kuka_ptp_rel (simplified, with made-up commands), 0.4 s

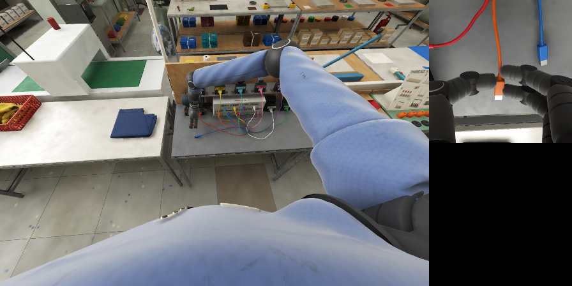R joints 83 8 -114 75 -57 5 -18, 795 103 50, -5 14 -99, -100 5 6, 5, tips 0 -16 159, 15 9 160, -15 14 160. Torso joints 877. Base. Camera 127 -8 877, 52 -3 -85, -6 -100 0

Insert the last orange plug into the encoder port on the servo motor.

PTP_REL {A1 -1.47, A2 -0.06, A3 2.83, A4 -1.00, A5 -0.77, A6 -3.67, A7 14.78}
GRIP(0.0)
